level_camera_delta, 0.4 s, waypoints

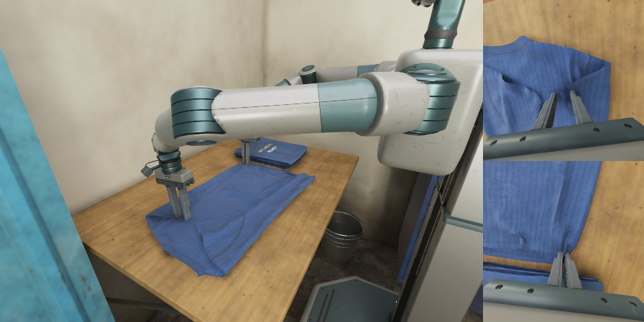R 20 523 1164, 0 100 0, -85 0 52, 6. L -205 518 715, 11 99 -6, -85 13 51, 35. Base. Camera 538, 0 41 91, 100 1 0

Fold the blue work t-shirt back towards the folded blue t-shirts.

R501503500500500500501 L495502503499500499490 B500500500
